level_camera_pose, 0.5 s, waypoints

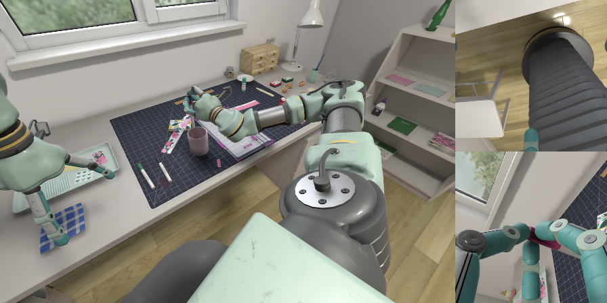R -131 351 624, -64 4 77, 1 100 -5, 9, tips 0 -10 145, 12 7 145, -12 7 145. L -317 344 206, 0 100 0, 62 0 78, 142, tips 0 82 147, 71 -41 147, -71 -41 147. Camera 612, 0 71 71, 100 0 0
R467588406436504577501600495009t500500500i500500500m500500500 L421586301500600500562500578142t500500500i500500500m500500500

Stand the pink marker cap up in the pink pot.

R467611406436508576502600491000t500501499i495498498m506498497
